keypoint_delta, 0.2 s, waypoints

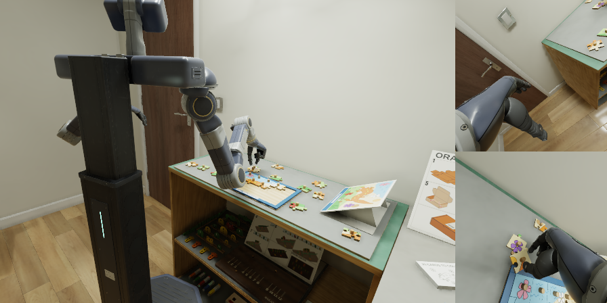R 153 450 1165, -4 100 -6, 79 7 60, 12, tips 15 28 125, 15 65 125, 6 44 74, -10 40 66, -21 39 59. L -518 325 1365, 3 100 2, -76 4 -64, 96, tips 15 12 123, 21 -106 124, 4 -106 125, -13 -107 122, -28 -104 102. Base. Camera 518, 1 32 95, 100 -4 0

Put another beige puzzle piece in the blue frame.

R499512499503500503496500498t500503500i500499500m500500499l500500500 L500500500 B500500500
